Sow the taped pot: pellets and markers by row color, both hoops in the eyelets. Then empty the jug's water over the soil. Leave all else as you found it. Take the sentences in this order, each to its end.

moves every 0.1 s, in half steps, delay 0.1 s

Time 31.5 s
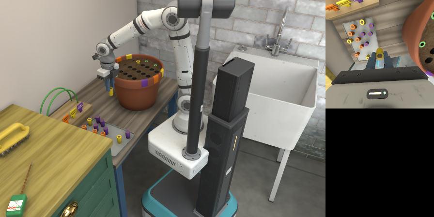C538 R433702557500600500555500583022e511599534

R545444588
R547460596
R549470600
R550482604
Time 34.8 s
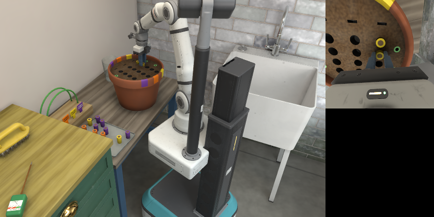C538 R469709630500600501555499583022e512604560

R500512498
R500502498498500500510
R500500498
hold
hold
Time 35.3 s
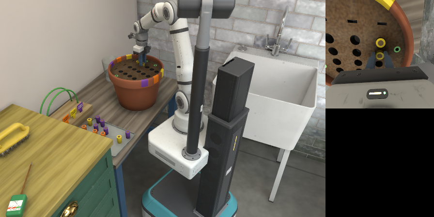C538 R469709630500600500555500583027e512604560

hold
hold
R502486500
R499470496
R494450477
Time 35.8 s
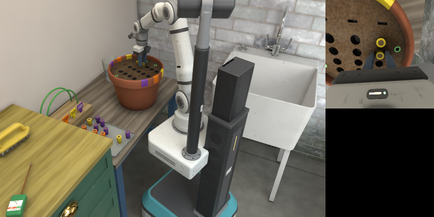C538 R469708630500600500555500583032e512604560

R488442449
R481452416500502500500
R478470394
R474488382
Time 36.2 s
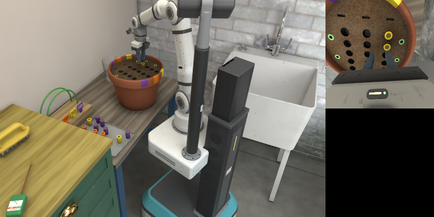C538 R467698621500600500556500583032e516601550

R474498381500502500500
R472504381498504500500
R472508381498504500506
R472512381
